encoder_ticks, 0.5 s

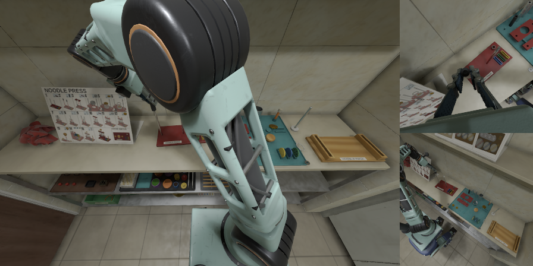R joints -53 26 -3 81 -30 66 81, 496 366 258, 47 -18 -86, -34 -94 1, 20. Torso joints 283. Base. Camera -3 136 616, 65 1 -76, 2 -100 0
1442,2343,2014,2966,1705,2800,2974,20,283,0,0,2048

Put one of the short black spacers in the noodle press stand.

1441,2347,2013,2977,1701,2788,2982,13,283,0,0,2048
